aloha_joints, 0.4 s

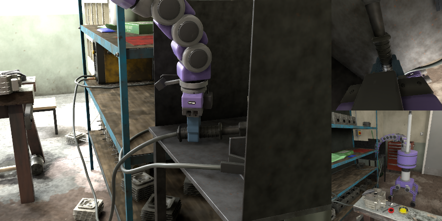R joints 42 26 -24 9 -162 -19 -158, 670 -70 134, 6 10 -99, -42 -90 -12, 30. Torso joints 39. Base. Camera 362 -933 470, 25 93 -28, 96 -26 -1
[0.741, 0.449, -0.425, 0.165, -2.829, -0.336, -2.764, 0.32, 0.039, 0.000, 0.000, 0.000]

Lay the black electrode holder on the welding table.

[0.752, 0.455, -0.423, 0.165, -2.817, -0.324, -2.772, 0.00, 0.039, 0.000, 0.000, 0.000]
